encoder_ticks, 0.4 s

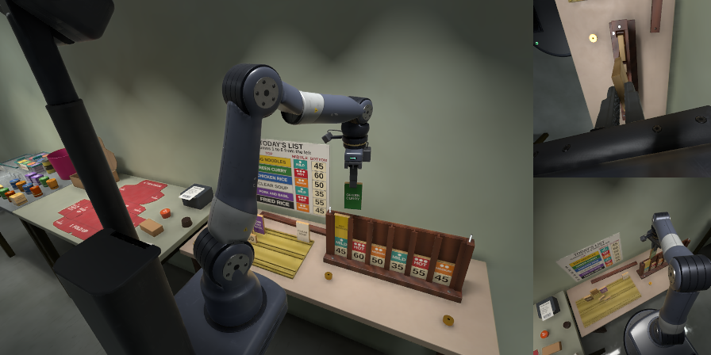R joints 25 26 79 0 75 54, 468 -193 328, 0 -1 -100, 98 18 -1, 10. Torso joints 528. Base. Camera -293 -367 764, 75 48 -46, 49 -87 -11
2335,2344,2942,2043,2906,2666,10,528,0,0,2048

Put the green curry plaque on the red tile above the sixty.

2373,2380,2933,2046,2875,2743,0,528,0,0,2048
